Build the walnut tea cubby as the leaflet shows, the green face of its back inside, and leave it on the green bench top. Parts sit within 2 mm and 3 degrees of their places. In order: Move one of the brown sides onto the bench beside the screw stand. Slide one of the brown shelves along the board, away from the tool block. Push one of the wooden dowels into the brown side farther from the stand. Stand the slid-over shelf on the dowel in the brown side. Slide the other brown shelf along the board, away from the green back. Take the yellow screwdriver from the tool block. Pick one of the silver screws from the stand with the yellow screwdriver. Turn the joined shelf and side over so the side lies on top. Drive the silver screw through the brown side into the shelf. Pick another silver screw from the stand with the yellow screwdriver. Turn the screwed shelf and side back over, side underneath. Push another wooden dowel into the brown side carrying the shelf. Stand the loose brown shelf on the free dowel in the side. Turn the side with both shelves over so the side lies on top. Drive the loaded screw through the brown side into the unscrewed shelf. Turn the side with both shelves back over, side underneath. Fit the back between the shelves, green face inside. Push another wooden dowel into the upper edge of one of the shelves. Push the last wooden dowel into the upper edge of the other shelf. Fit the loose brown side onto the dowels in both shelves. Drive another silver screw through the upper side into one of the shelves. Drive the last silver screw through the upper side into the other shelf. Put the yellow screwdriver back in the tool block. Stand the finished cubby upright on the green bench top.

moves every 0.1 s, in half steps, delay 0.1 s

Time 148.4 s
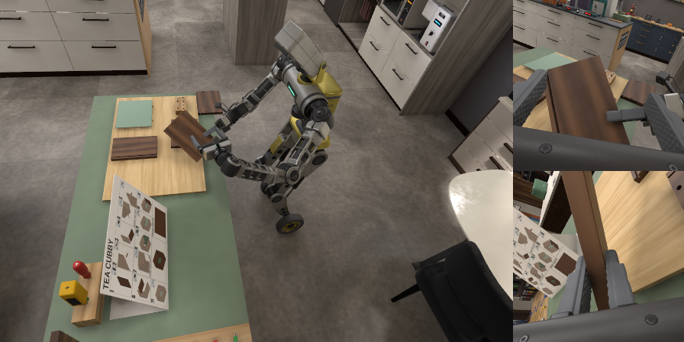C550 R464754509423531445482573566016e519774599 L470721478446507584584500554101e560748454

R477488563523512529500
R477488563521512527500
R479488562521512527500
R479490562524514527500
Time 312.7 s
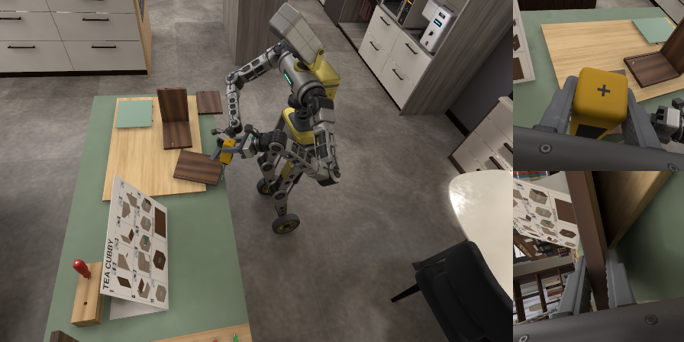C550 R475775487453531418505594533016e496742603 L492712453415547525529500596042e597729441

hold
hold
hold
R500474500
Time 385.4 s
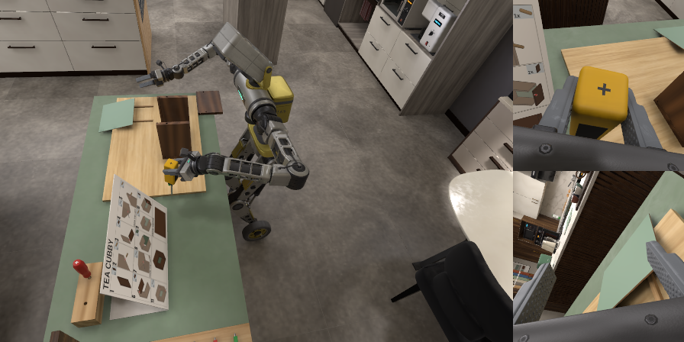C550 R368755598410516458487580559094e470727664 L439728436415547526529500596042e558709421

R485510508474482479505
R482512505476482478500
R482512508478482477503
R481508509476482478500
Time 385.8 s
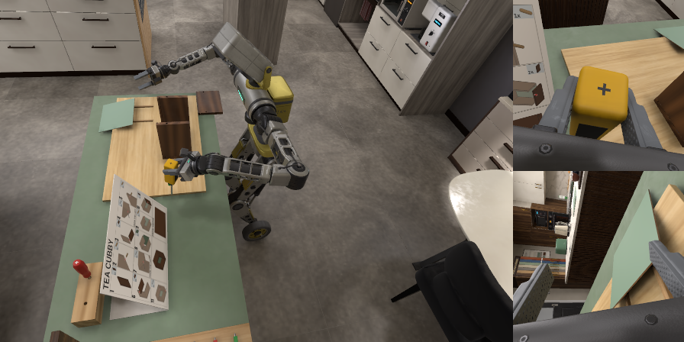C550 R364757600421521442495592540102e471734663 L439728436415547526529500596042e558709421

R482506508475482480500e485552475
R483504506476480478500e477544471
R483506506476480478505e470532470
R482504505476482478500e463526466
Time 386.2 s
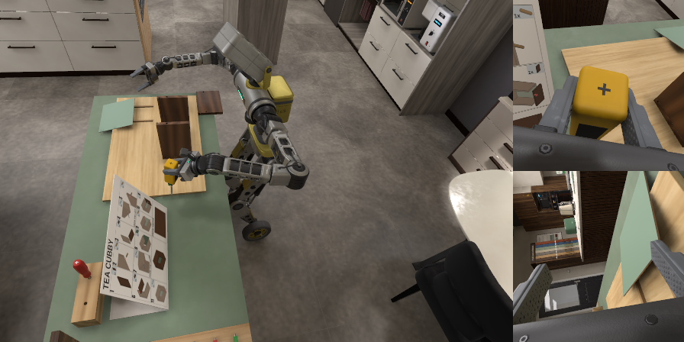C550 R360758601432521429505597525107e468742659 L439728436415547526529500596042e558709421

R483506504476482478503e459520462
R482512502476480478500
R479518500478482480500
R480530487485488487500
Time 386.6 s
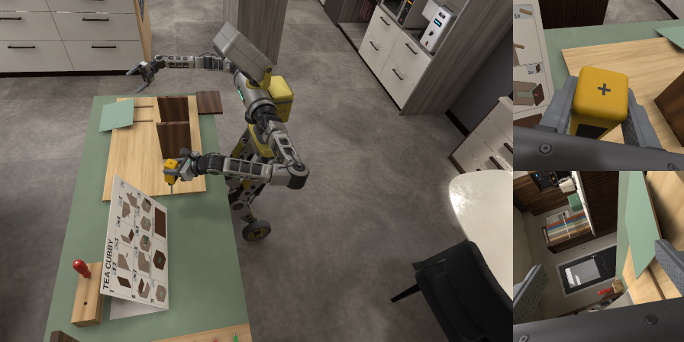C550 R355761602448516416520598507110e456747647 L439728436415547526529500596042e558709421

R483540477494494495500
R489532482
hold
hold
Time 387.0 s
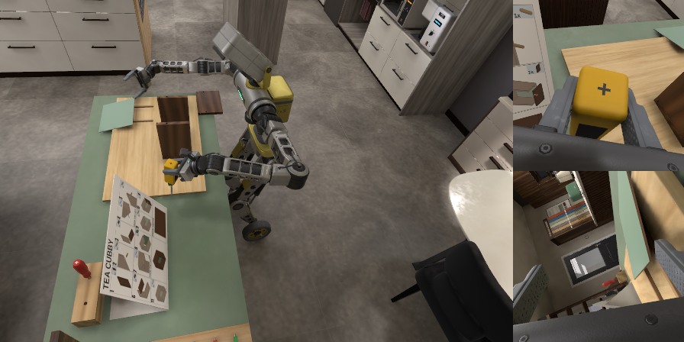C550 R353767598451515414522597505110e451749641 L439728436416547526529500596042e558709421

hold
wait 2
R501500501
hold
R501500501
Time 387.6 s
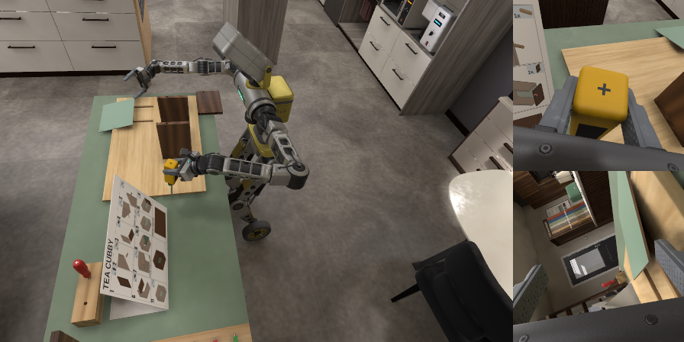C550 R353767599451515414522597505110e452749641 L439728436415547526529500596042e558709421

hold
hold
R494502492
R488504484499500499500
R486504477
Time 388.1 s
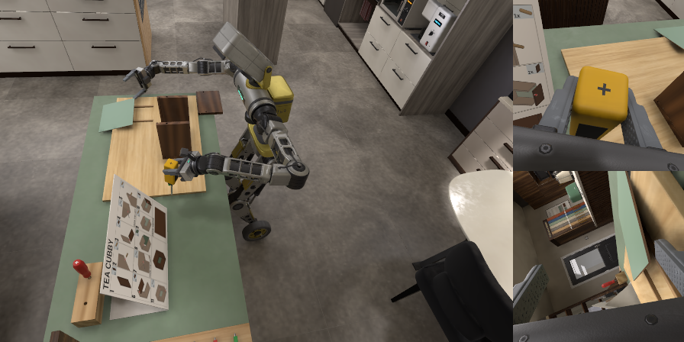C550 R352767598451515414522597505110e451749641 L439728436415547526529500596042e558709421

R485504475
R485504475
R485506475
R486504474
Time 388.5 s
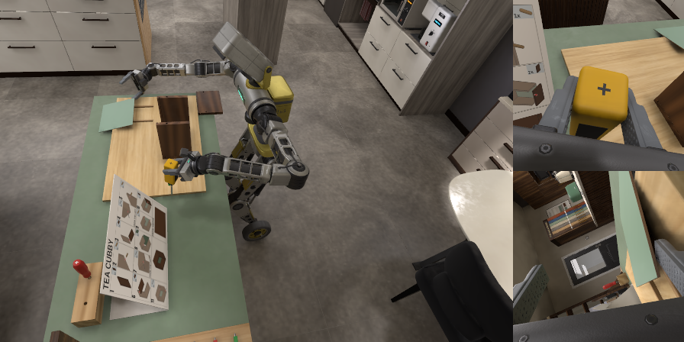C550 R349769592451515414523597504110e447750635 L439728436415547526529500596042e558709421

R486504477
R491502486
R497502494
hold
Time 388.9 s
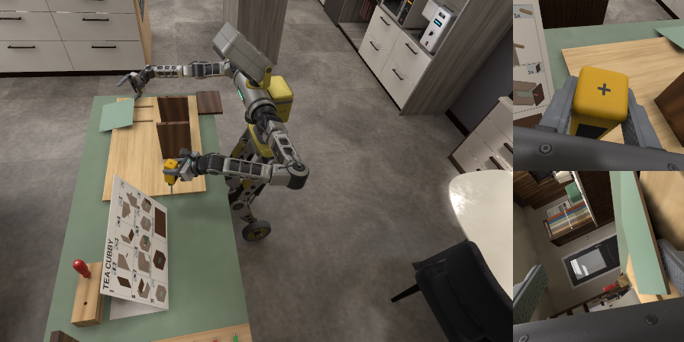C550 R347769588451515414523597504110e445750632 L439728436415547526529500596042e558709421

hold
R501500501500500500460
R501500501500500500460
R500500500500500500460
R500498500500500500476
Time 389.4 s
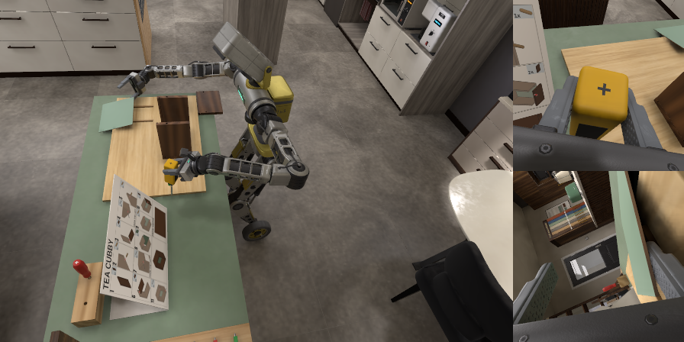C550 R347769588451515414523597504074e445750632 L439728436415547526529500596042e558709421

hold
hold
R500500500500500500460
R500500500500500500460
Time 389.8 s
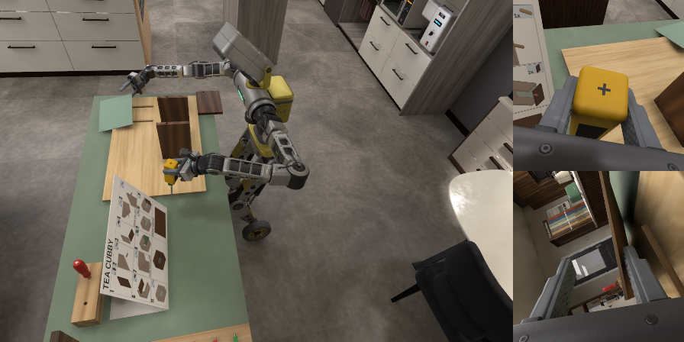C550 R347769588451515414523597504035e445750632 L439728436415547526529500596042e558709421

R500498500500500500480
hold
hold
hold
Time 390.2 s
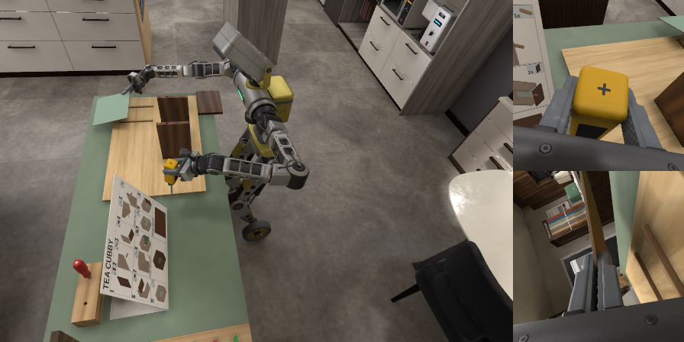C550 R347769588451516414523597505003e445749632 L439728436415547526529500596042e558709421

hold
hold
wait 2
R500474500
R500446500
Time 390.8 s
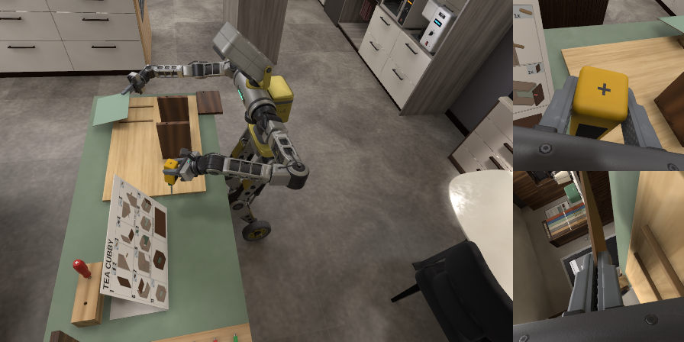C550 R347769588451516414523597505002e445749632 L439728436415547526529500596042e558709421

R503418500
R504400498500498503500
R510392492502492510500
R516392485505488515500
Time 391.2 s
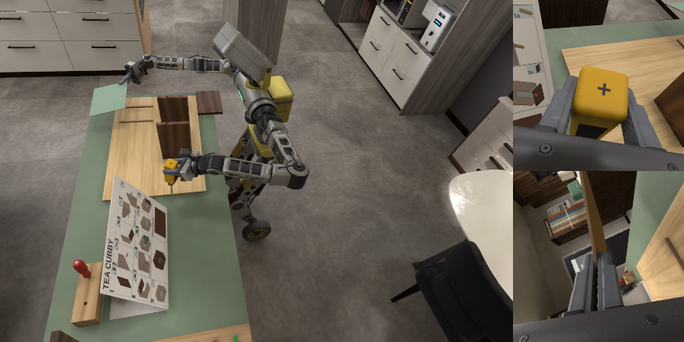C550 R347750588452516414522597506002e446744638 L439728436415547526529500596042e558709421

R522396479507484520500
R529396475510482522500
R530398473511480526500
R531398475511480526500
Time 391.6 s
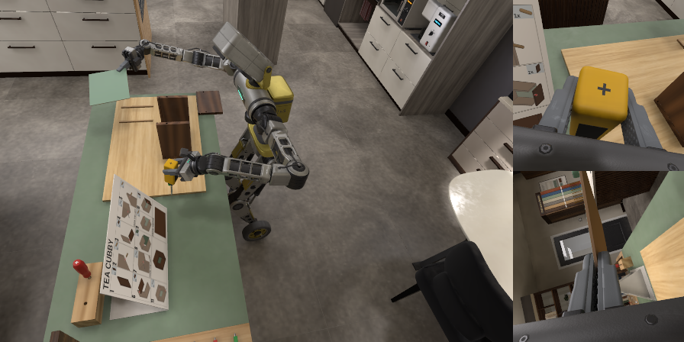C550 R353728583460515410505599514002e445736640 L439728436415547526529500596042e558709421

R531400472510478525500
R531404472511478526500
R531414472511478526500
R533424473510480528500
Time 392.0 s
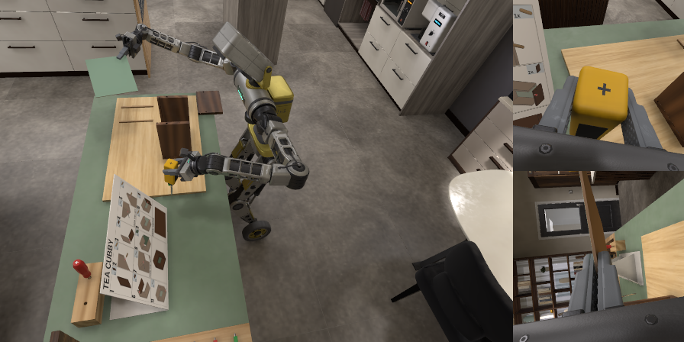C550 R359706577473517405483596523002e441727638 L439728436415547526529500596042e558709421

R534436472510478528500
R533444473511478526500
R531454472511478526500
R531460472511478526500
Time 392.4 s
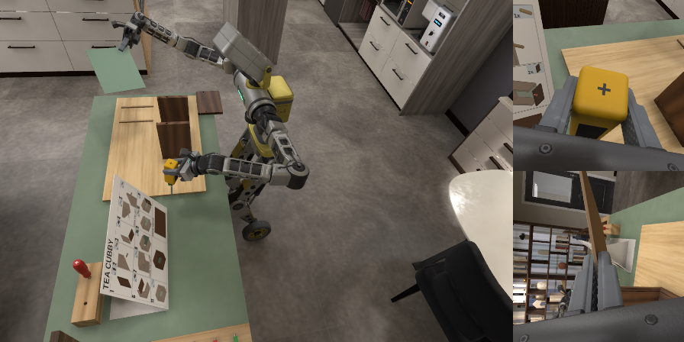C550 R367692570486522404457586526002e436718632 L439728436415547526529500596042e558709421

R534466472513478528500
R534468472513478528500
R535470470511478526500
R537472469511478526500
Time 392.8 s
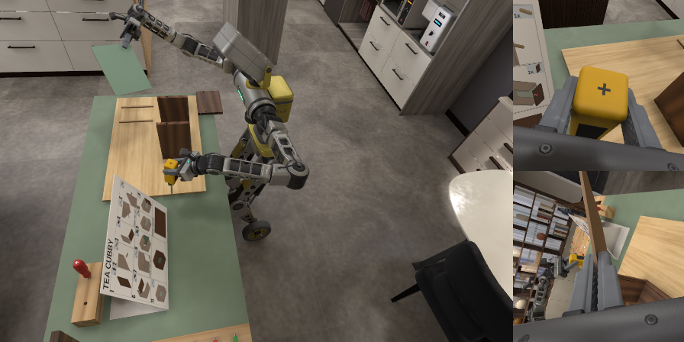C550 R374686565496529404438575526002e434713628 L439728436415547526529500596042e558709421

R538474467511480526500
R539474466511478526500
R542474466511478526500
R542474463511478526500
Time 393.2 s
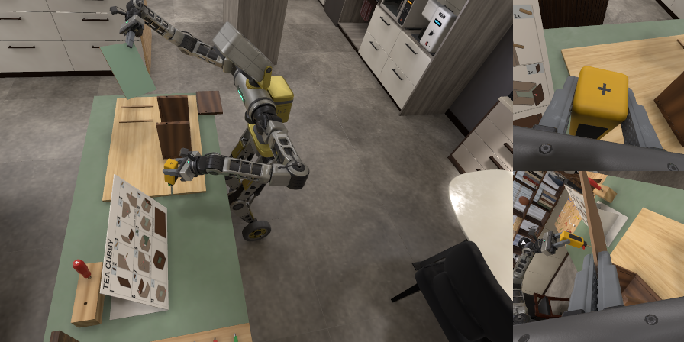C550 R382680557505538408421558520002e433707623 L439728436415547526529500596042e558709421

R544476461513478528500
R545476463513478528500
R545476463512478525500
R544476461512478525500
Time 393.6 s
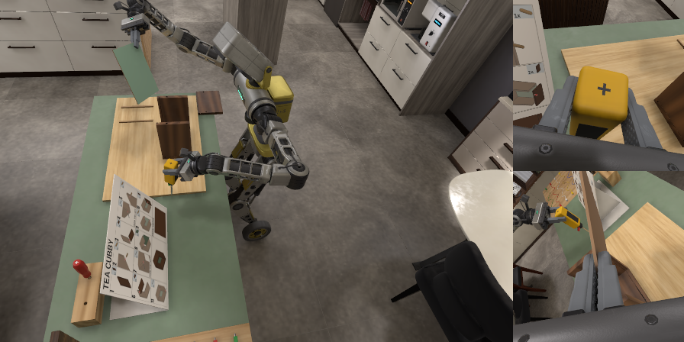C550 R392675549510549413408539511002e432701618 L439728436415547526529500596042e558709421

R544476461511478526500
R544476461511478526500
R542476463511478526500
R542476463511478526500
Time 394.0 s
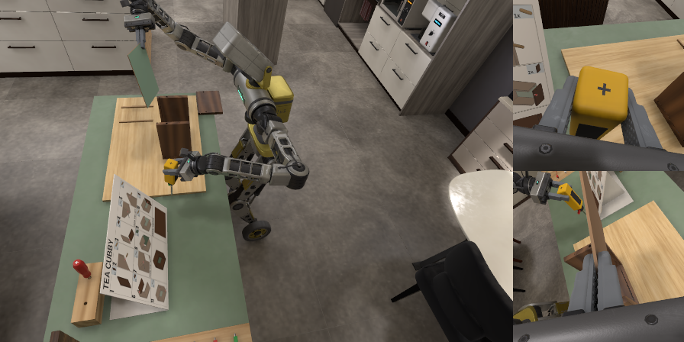C550 R401670540514559420402519497002e432694611 L439728436415547526529500596042e558709421

R542484463511478526500
R539498466512480525500
R526524478508488515500
R511542491
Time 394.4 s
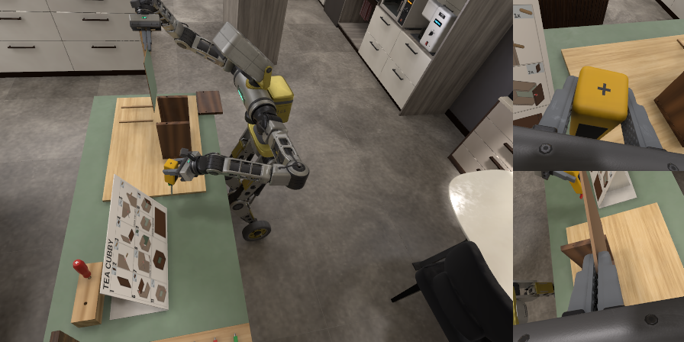C550 R410668533513569429401501483002e434688604 L439728435415547526529500596042e558709421

R500532503
R500510503
hold
hold
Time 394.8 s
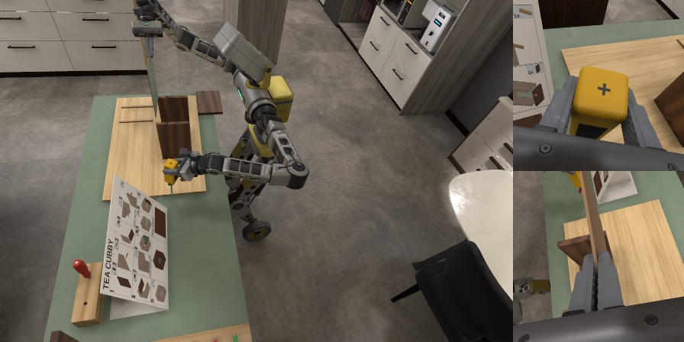C550 R411674532513569429402501483002e432693606 L439728436415547526529500596042e558709421

R499510501
R500520500
R500524500
R503522500
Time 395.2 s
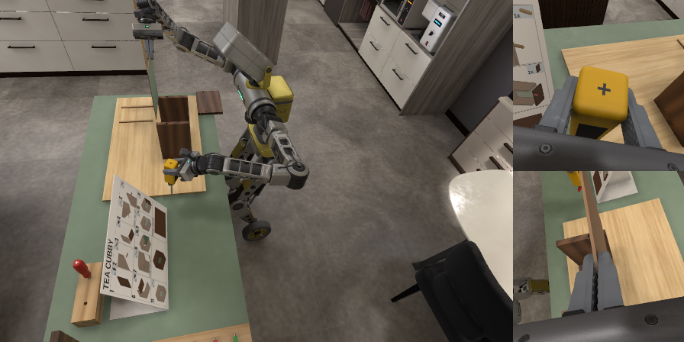C550 R411677532513569429402501483002e432694607 L439728436415547526529500596042e558709421

R501524501
R500524503
R498516509
R498504514
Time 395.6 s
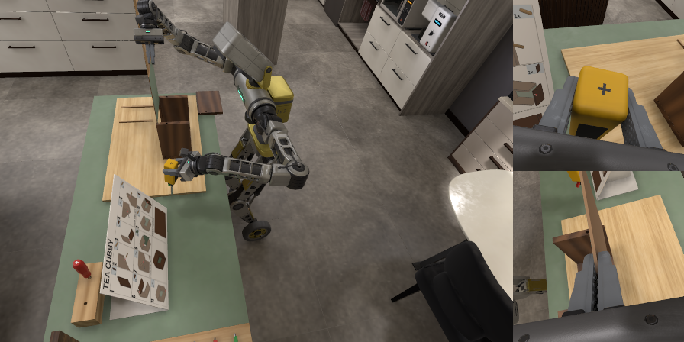C550 R411682533513569429402501483002e431699610 L439728436415547526529500596042e558709421

hold
R502500504501500501500
R503500503
R506500503
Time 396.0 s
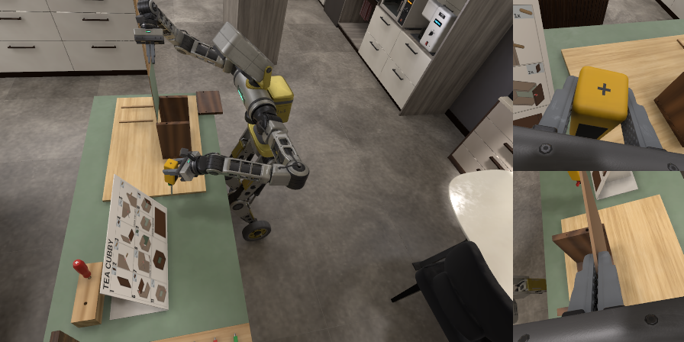C550 R411682534513568428402500483002e431700611 L439728435415547526529500596042e558709421

R509500505
R510500504
R510500504
R509498502
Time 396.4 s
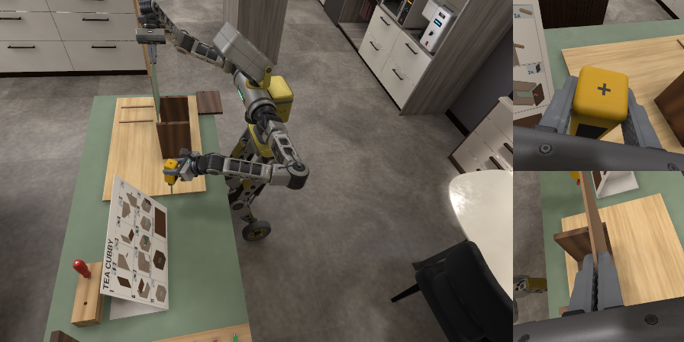C550 R412682534512569429401500483003e431700612 L439728436415547526529500596042e558709421

hold
R503498503
R499500504
R495500506500502497500
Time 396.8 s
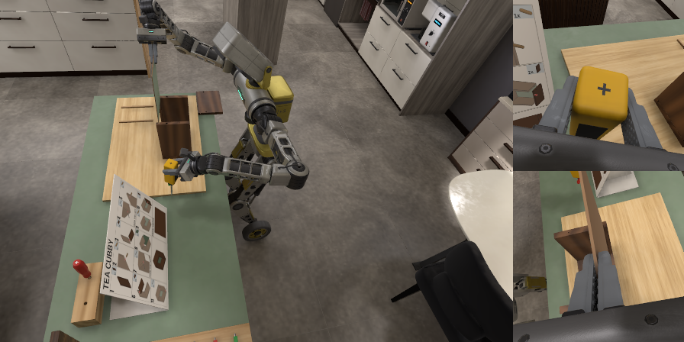C550 R413682535512569429402499483003e431700612 L439728436415547526529500596042e558709421

R492500506
R493498505501504499500
R496498504
R497500503
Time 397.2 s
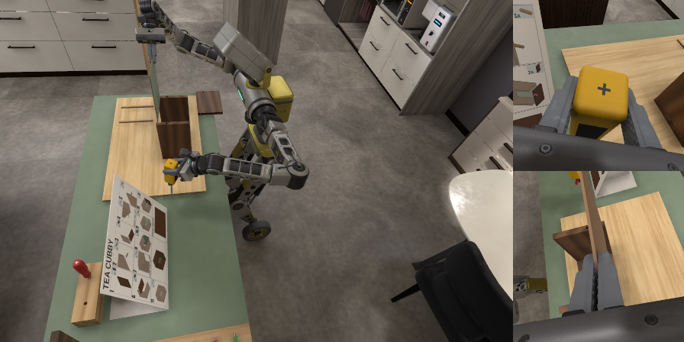C550 R411682535512569428401501485003e431700612 L439728435415547526529500596042e558709421

R501502499504500501500
R501502493507500501500
R502502491509500502500
R502500491507500501500
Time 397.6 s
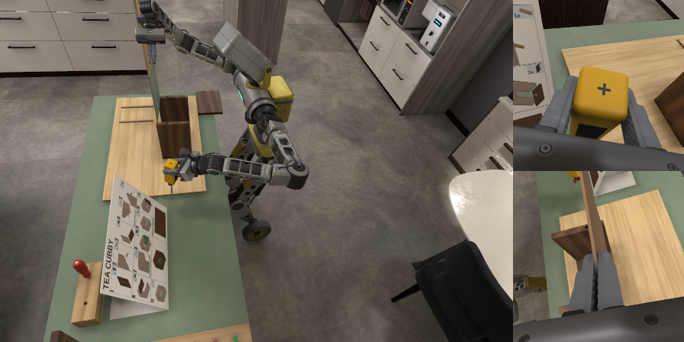C550 R411682534511571430401501485002e431699612 L439728435415547526529500596042e558709421

R501500496
hold
hold
R500504500503498500500
hold
